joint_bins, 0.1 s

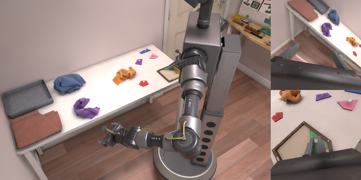R joints -50 54 -20 110 24 -9 -139, 238 -436 30, 74 9 -67, 12 -99 0, 13. L joints -29 75 10 107 -27 6 -101, 466 488 228, 67 -42 -61, -36 -90 23, 110. Torso joints 885. Base. Camera 98 1169 1255, 20 -70 -68, -97 -25 -3

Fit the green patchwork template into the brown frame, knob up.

128 128 128 128 128 128 128 82 128 128 128 128 128 128 128 255 128 128 128 128
